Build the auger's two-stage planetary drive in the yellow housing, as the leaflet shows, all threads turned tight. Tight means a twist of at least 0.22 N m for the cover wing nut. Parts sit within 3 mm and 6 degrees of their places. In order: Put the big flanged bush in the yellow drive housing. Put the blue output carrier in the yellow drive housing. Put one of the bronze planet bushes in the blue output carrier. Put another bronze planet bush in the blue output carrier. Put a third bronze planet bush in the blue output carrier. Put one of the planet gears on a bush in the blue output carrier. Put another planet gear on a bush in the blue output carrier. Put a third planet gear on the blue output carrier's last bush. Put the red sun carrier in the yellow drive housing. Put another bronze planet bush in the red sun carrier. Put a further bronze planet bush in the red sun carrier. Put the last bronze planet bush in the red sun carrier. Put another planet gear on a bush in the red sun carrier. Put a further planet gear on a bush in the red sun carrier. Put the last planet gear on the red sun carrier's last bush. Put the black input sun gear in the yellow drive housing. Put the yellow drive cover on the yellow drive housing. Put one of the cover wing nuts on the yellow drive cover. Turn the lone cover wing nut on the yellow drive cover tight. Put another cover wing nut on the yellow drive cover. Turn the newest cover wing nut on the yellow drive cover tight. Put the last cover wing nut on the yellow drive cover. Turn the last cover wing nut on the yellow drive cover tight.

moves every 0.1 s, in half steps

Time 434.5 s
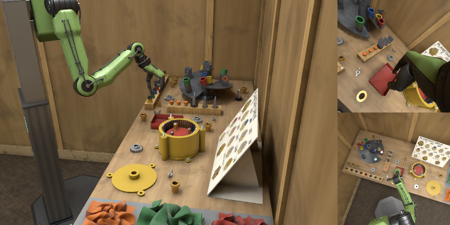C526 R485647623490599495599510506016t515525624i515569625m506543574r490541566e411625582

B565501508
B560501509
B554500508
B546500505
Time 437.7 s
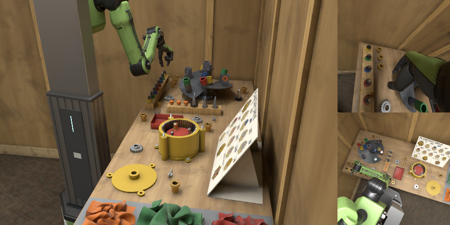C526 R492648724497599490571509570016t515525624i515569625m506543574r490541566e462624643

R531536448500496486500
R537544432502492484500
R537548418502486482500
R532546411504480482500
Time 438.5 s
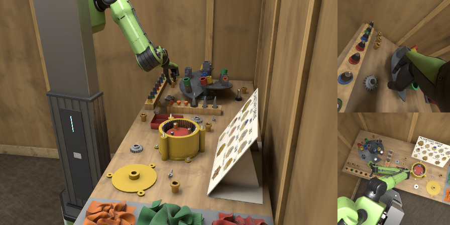C526 R501664692518598496550494586016t515525624i515569625m506543574r490541566e478600600

R463518427503464510500
R455516430500466516500
R450510437500470518500
R451504445498474518500
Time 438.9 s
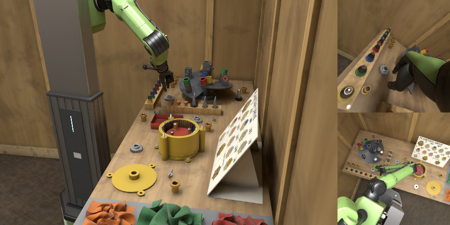C526 R492668677508600501528497596016t515525624i515569625m506543574r490541566e487581591

R461502459498480516500
R473500472498486512500
R488500484
hold
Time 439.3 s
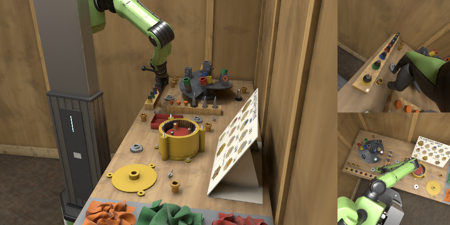C526 R486668671500600500517500599016t515525624i515569625m506543574r490541566e492573590

hold
hold
hold
R498502500500504500500
R498506502500512500500
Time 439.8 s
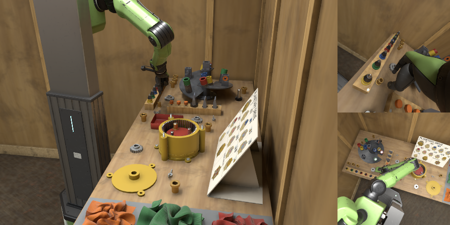C526 R486668671500600500519500598016t515525624i515569625m506543574r490541566e491574590

R498514502500520500500
R496522501500524498500
R492534503500528498500
R489544505500528500500
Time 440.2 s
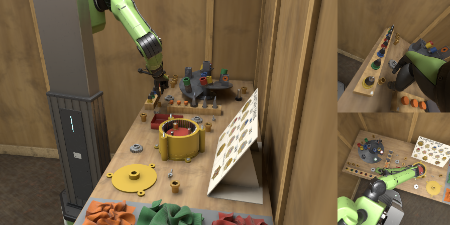C526 R485674671500600500537500593016t515525624i515569625m506543574r490541566e479584586

R489548505500522500500
R489544507500514500500
R491538505500510500500
R496530501500506500500
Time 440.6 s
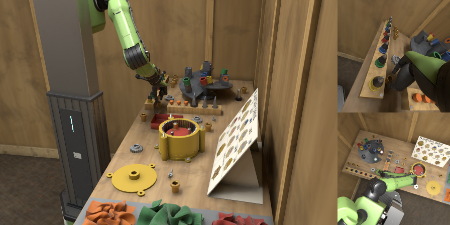C526 R483683672500600500547500588016t515525624i515569625m506543574r490541566e464596587

R500524500500504500500
R500520500
R500514500500502500500
hold
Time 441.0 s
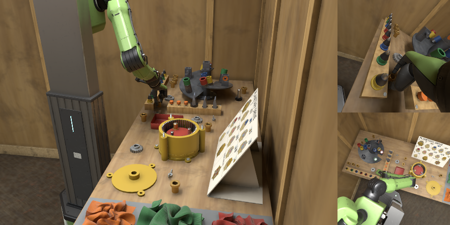C526 R483687672500600500548500588016t515525624i515569625m506543574r490541566e461599589

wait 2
Rt500505500i500495500
hold
Rt500505500i500495500
Rt500504500i501495500
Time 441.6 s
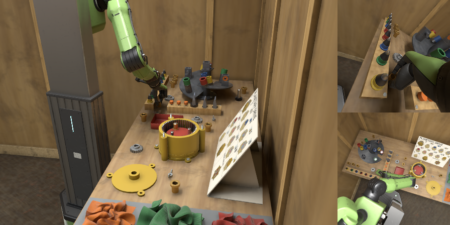C526 R483687672500600500548500588009t515530624i515564625m506543574r490541566e461599589

Rt500504500i501495500
Rt500504500i500499500
Rt500503499i500496499m500500499
Rt500507497i501492497m500500497r500500498
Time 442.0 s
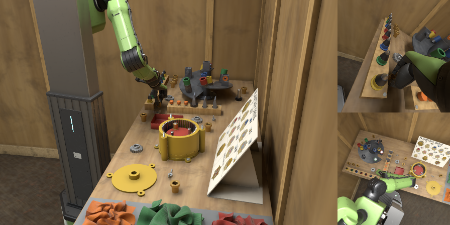C526 R483687672500600500548500588007t515531624i515563626m506543574r490541566e461599589

Rt501509497i502489497r500500497
Rm500500497
Rt501510497m500500497r500500497
Ri501491497m500500497r500500497
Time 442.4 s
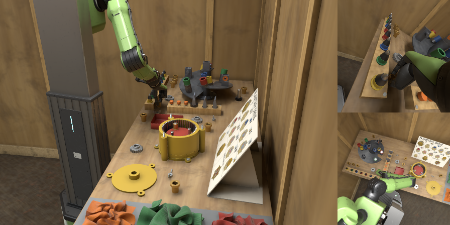C526 R483687672500600500548500588006t515532624i516561625m507544570r490541562e461599589

Rm500500497
Rt501510498m500500497r500501497
hold
Rm500500497r500501497
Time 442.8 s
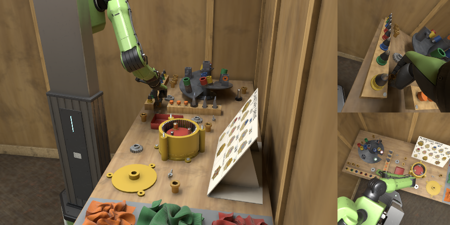C526 R483687672500600500548500588006t515532624i516561625m507544567r490542559e461599589

hold
R500490500m500500497r500501498
R500472500500496500500
R510456513498498498500
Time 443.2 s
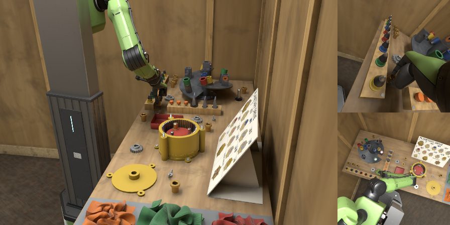C526 R483683672500600500547500588006t515532624i516561625m507544563r490543556e463598588

R526448536499504496500m500501499r500501499
R541450558497514494500
R551456571495524491500
R555454578495530491500
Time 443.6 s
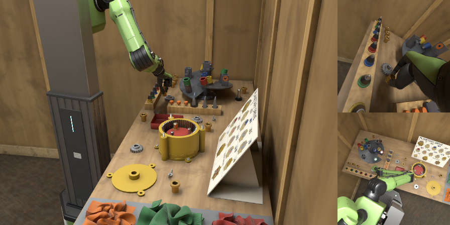C526 R492673685505600497557500582006t515532624i516561625m507545563r490544555e470600594

R552448579497532494500
R549442575497532496500
R543436570496534498500
R538430563498534500500
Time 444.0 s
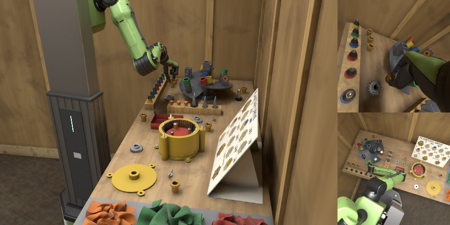C526 R502660700506600493576500566006t515532624i516561625m507545563r490544555e472611610

R533424557498532500500
R524424547498530502500
R517426539498528504500
R510436530499524504500
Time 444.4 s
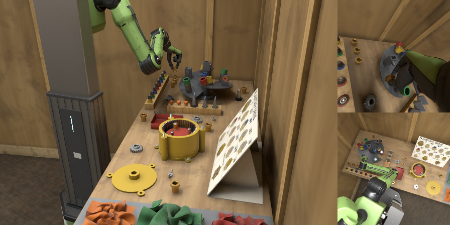C526 R506645710503600491588502548006t515532624i516561625m507545563r490544555e476617629

R505452521499518504500
R503472510500510502500
R502488502
Rt502510497
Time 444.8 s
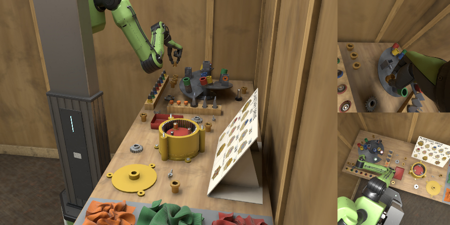C526 R506640712501600491591503542006t515532624i516561625m507545563r490544555e477617636

hold
R500500500
B498500498
B491500490
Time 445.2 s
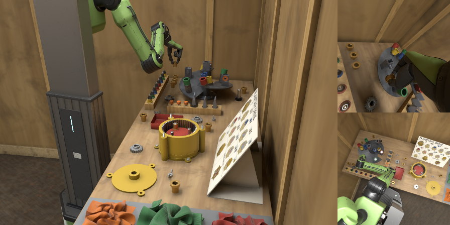C526 R507640711501600491591503542006t516532624i516562625m507545563r490544555e477617636

B480500477
R499498494 B469501464
B460502452
B452503443
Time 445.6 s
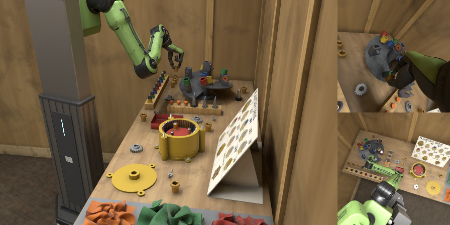C526 R508640684500600491595503531006t516532624i516562625m507545563r490544555e471617617

B445503436
R498498498500502500500 B439504430
B435504425
B432505421
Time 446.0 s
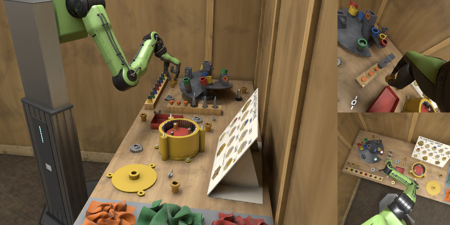C526 R501640636497600491599503510006t516532624i516562625m507545563r490544555e452617579

B431505420
B432505421
B435505426
B440504431
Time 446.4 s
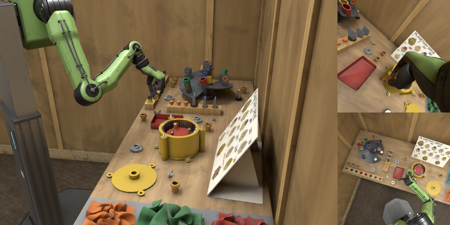C526 R481640585496600492599503486006t516532624i516562625m507545563r490544555e421617541

B446504438
R501500504 B453503446
B461502455
B470502467
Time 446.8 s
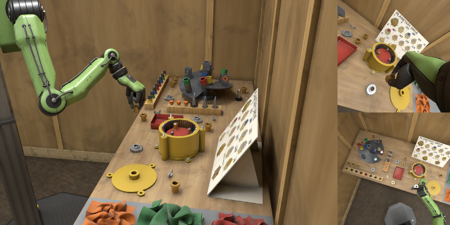C526 R462640555495600493596503472006t516532624i516562625m507545563r490544555e393617519

B480501478
B491501491
R505502505
hold
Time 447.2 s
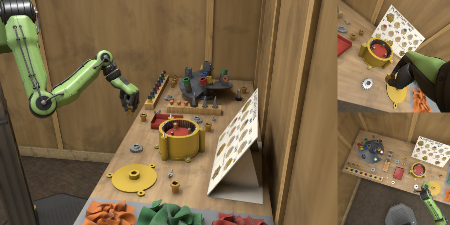C526 R459640551494600493595503469006t516532624i516562625m507545563r490544555e386617515

hold
hold
hold
hold
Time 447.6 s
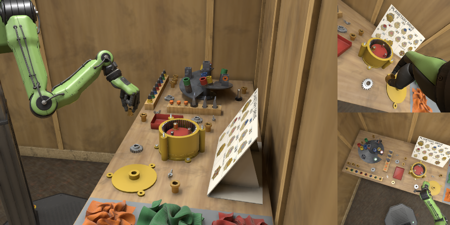C526 R459640551494600493595503469006t516532624i516562625m507545563r490544555e386617515

R502500502
hold
hold
hold
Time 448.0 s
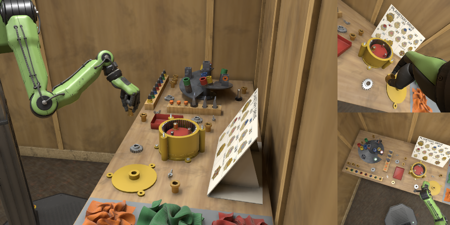C526 R459640551494600493595504469006t516532624i516562625m507545563r490544555e386617515

R516504498500502498500
R539512493500506498500
R566520486502510498500
R587524481502514496500
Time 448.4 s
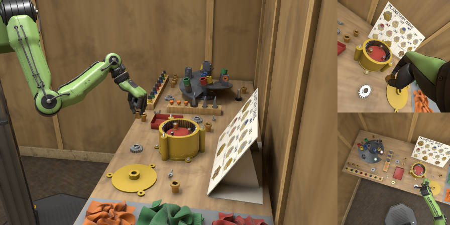C526 R469643549495600494593503464006t516532624i516562625m507545563r490544555e390617517

R598526474505516495500
R601526469505518493500
R595522466505518493500
R587518465505516495500
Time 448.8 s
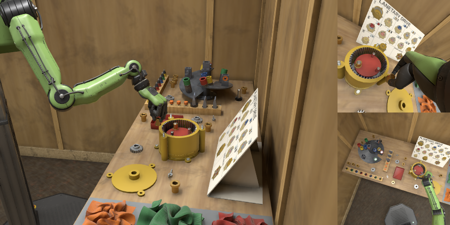C526 R489648543498600498588501453006t516532624i516562625m507545563r490544555e402614522

R567514468503512494500
R545510476502510496500
R522504487
hold
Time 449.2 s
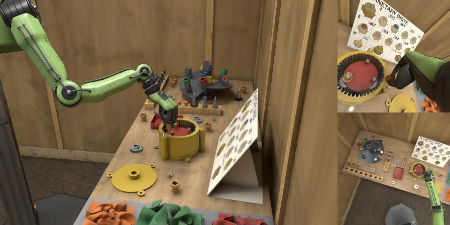C526 R498651539499600500585501447006t516532624i516562625m507545563r490544555e408611524

hold
hold
hold
R503506510500494500500
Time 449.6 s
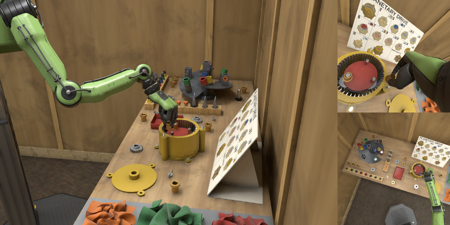C526 R498650539500600500585500448006t516532624i516562625m507545563r490544555e408611524

R507512523500486500500t500509497
R514520536500480500500
R517524540500476498500
R514528534500480498500
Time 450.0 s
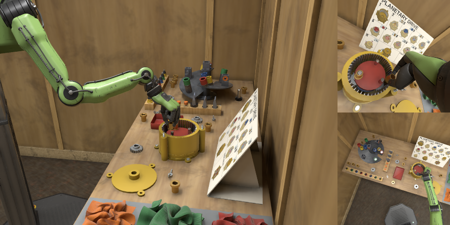C526 R501655547500600500592500461006t515532624i516561625m507545563r490544555e408613528

R509526521500486500500
R505516511
hold
hold
hold
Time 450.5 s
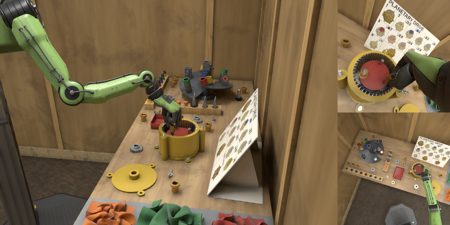C526 R502658549500600500594500465006t515532624i516561625m507545563r490544555e409613531

R498502500
R498504500
R498506500500498500500
R500506500
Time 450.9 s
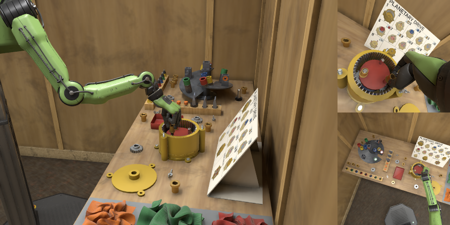C526 R501659548500600500594500466006t515532624i516561625m507545563r490544555e408614531

R500506500
R502506500
R502506500
R500506500500498500500
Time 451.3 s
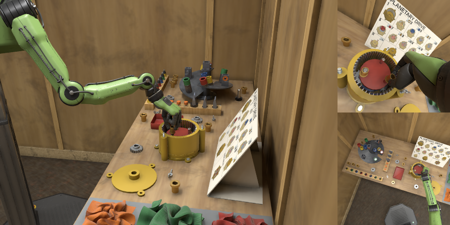C526 R502660548500600500594500466006t515532624i516561625m507545563r490544555e408614531

R500506500
R500508500
R500508500500498500500
R500510500
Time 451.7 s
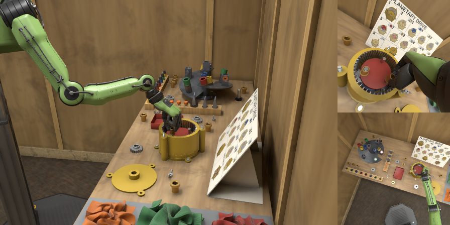C526 R502662548500600500595500467006t515532624i516561625m507545563r490544555e408614531

R500510498
R500510498500498500500
R500512498
R500514498
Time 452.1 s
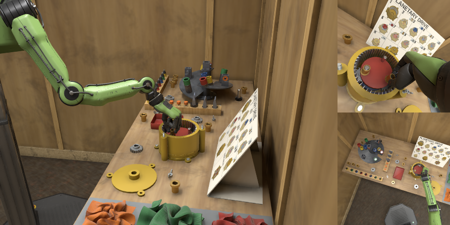C526 R502664548500600500595500468006t516532624i516561625m507545563r490544555e408614531

R500512498500498500500
R500510500
R498508500
hold
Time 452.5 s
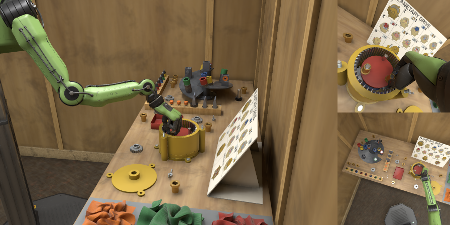C526 R502666548500600500595500469006t516532624i516561625m507545563r490544555e408614532

hold
hold
hold
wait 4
Rt500506499i500494499
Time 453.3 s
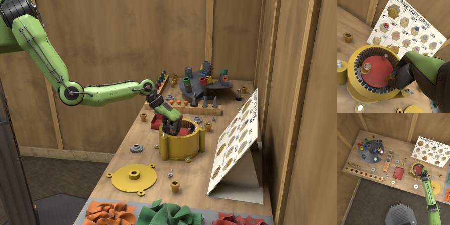C526 R502666548500600500595500469006t516532624i516561625m507545563r490544555e408614532

Rt500501500i500499500
Rt500499500i500501500
Rt500497500i501502500
R500500500i500501500
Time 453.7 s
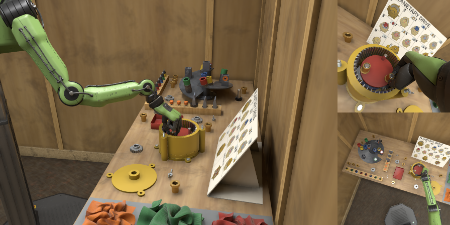C526 R502666548500600500595500469009t516530624i516563626m507545563r490544555e408614532

Rt500499500
Ri499501500m500499504r500498503
Rt499499500m500499507r500499505
R500492500m500500505r500499505
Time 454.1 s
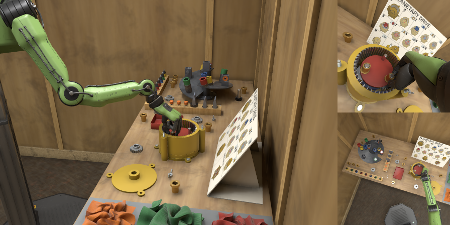C526 R502666548500600500595500469010t516529624i515565626m507543568r490542559e408614532

R500474502500504500500i500501499m500500503r500499506
R502456498500506502500m500500502r500499505
R511438491496508503500i500501500r500499504
R518436470491510505500m499500502
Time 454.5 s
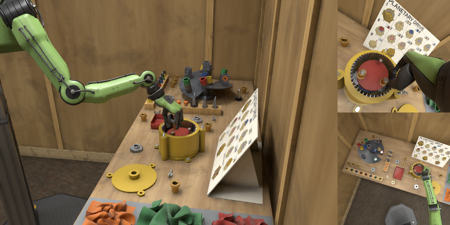C526 R503656547499600498594501465012t515528624i515566625m507544570r490541565e410613531

R514454435487514508500m499500502r500499501
R506474408484518512500m500500502
R499480397484522514500m500500502
R495474397484522512500i500499500m500500502
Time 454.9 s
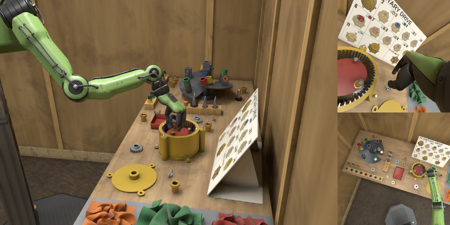C526 R504650528489599488587504452012t515528624i515566626m506543572r490540566e415607526

R491472398484522512500m500500502
R487468398484522512500
R485464399485522510500
R482462401487524510500
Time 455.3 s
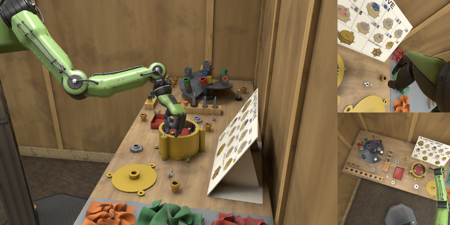C526 R501643506479596480578504438011t515528624i515566626m506543574r490540566e419600518

R478460402487524510500
R474456406487526510500
R471452410487526510500
R469450411489526511500
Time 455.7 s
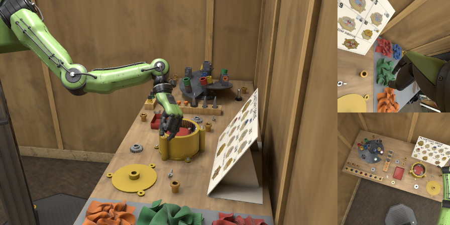C526 R496634486467592477565504424011t515528624i515566626m506543574r490540566e421593511

R465448413489526509500
R462448417489526509500
R463450425491526507500
R465456439493522507500
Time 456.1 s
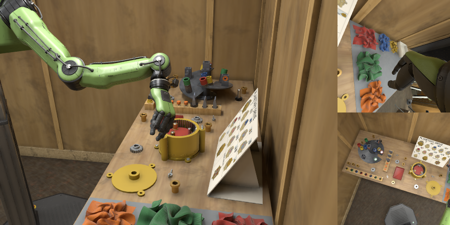C526 R489623469458588478549501413011t515528624i515566626m506543574r490540566e422585504

R473466456493516505500
R481476473496510503500
R489488489
hold
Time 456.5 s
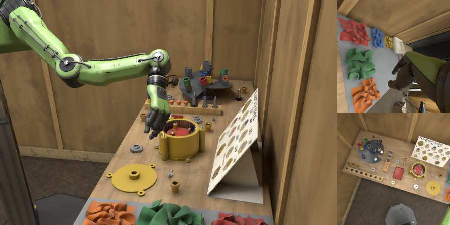C526 R485619464455586479543500410011t515528624i515566626m506543574r490540566e422581501

R500502502500500500500
R500500500
hold
B501500501
R500500502 B506500506
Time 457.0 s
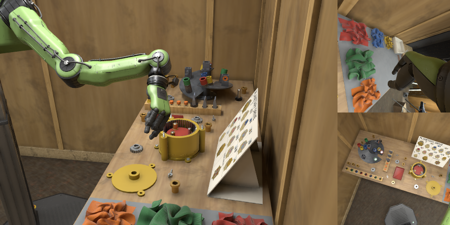C526 R486619465455587478543500410011t515528624i515566626m506543574r490540566e423581501

B514500514
B524500521
B532500525
R505502507 B539500531
